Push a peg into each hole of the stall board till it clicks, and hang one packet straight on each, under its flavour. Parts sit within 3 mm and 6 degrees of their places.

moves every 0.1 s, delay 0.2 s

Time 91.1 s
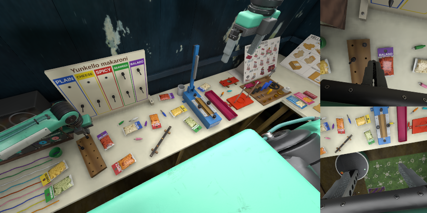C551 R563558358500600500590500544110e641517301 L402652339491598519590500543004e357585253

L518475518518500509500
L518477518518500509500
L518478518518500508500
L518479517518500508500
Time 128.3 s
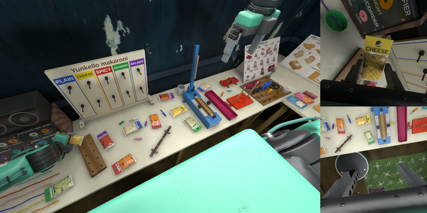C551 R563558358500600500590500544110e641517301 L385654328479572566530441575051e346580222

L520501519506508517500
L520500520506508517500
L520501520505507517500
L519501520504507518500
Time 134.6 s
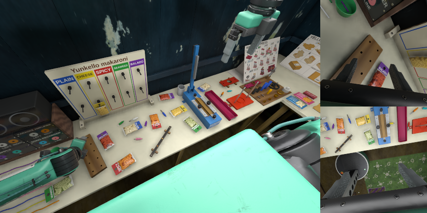C551 R563558358500600500590500544110e641517301 L397661323471575559533450580073e350590229

L490503474492487488500
L490504474492487488500
L490504474492487489500
L490505474491486489500
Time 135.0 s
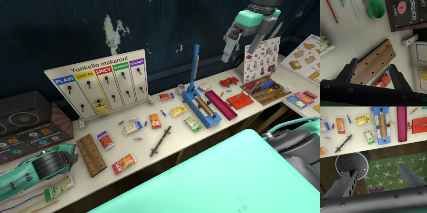C551 R563557358500600500590500544110e641517301 L392661312477586547508454588073e347584220

L491506474491486490500
L491507474491486491500
L490508473490485491500
L490509473490485491500
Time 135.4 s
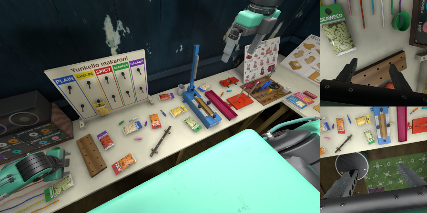C551 R563557358500600500590500544110e641517301 L387663300485594530480468593073e346581213

L491510473490485492500
L491510473490486493500
L493510475490487494500
L493509478492489495500
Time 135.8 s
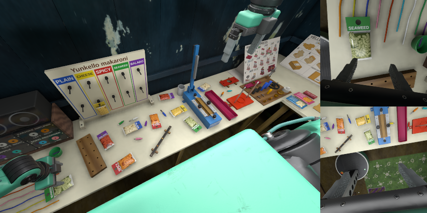C551 R563557358500600500590500544110e641517301 L382667289493599514457484589073e345578206

L496506484494492497500
L498504490496495498500
L500502495
L501501498499499500500
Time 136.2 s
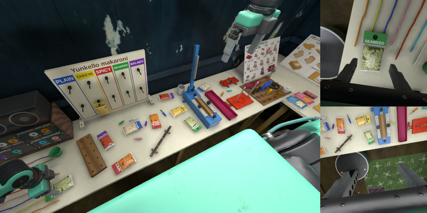C551 R563557358500600500590500544110e641517301 L379670281499600503443497582073e345577202

hold
hold
L501504500
L502508500500500501497
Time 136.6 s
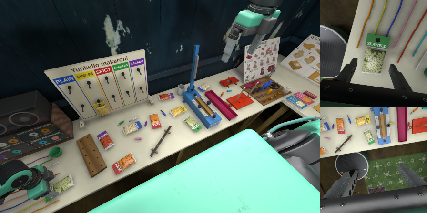C551 R563557358500600500590500544110e641517301 L379671279500600500441500580073e345577202

L503514500e501506511
L503518501
L502519501500500500497
L502517499
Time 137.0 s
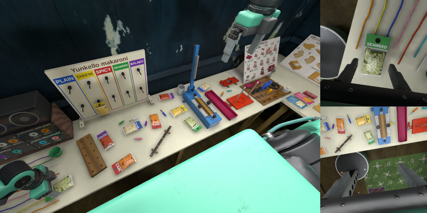C551 R563557358500600500590500544110e641517301 L379673279500600500441500580070e345578203

L501512500501500500497
L502508499
hold
hold
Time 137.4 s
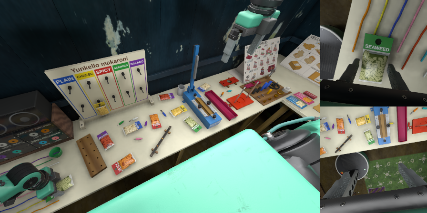C551 R563558358500600500590500544110e641517301 L379681280500600500441500580064e346581206

L501500500
L501500500500500500497
hold
L501500500500500500497
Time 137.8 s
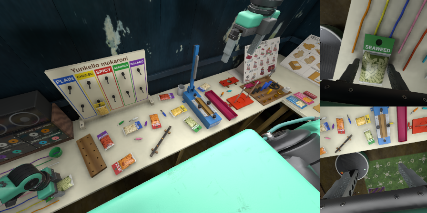C551 R563558358500600500590500544110e641517301 L379682280500600500441500580064e346581206

hold
L501500499500500500497
hold
hold
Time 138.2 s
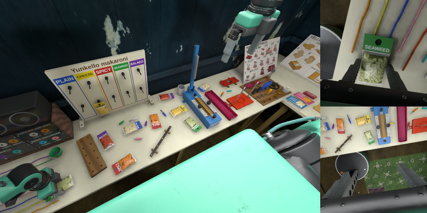C551 R563558358500600500590500544110e641517301 L379682280500600500441500580058e346581206

L502500499500500501497
hold
hold
L502501500499500500497
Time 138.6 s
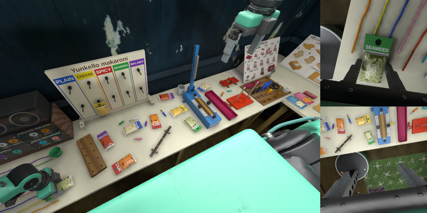C551 R563558358500600500590500544110e641517301 L379682280500600500441500580053e346581206

hold
L501501499500500500500
L501499499
L501496499
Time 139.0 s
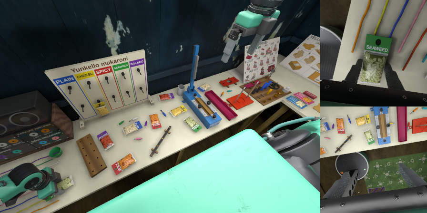C551 R563558358500600500590500544110e641517301 L379682280500600500440500580050e346582206

L502489500
L502482500
L504477503501502501500
L508475508503504502500
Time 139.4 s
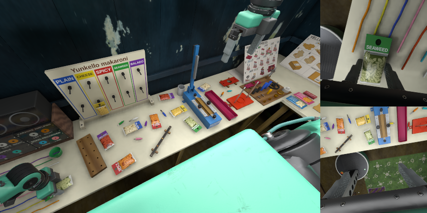C551 R563558358500600500590500544110e641517301 L379680280500600500440500580050e346581205

L512475515506507503500
L516477521508510505500
L520480526509513506500
L522481528510514507500
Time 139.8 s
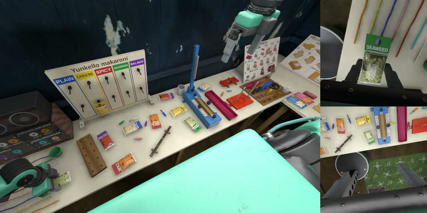C551 R563558358500600500590500544110e641517301 L382670283497600505445495583050e345578205

L523482529510514508500e501505523
L523483529510513508500e501504524
L523484529510513509500
L523484528510513510500
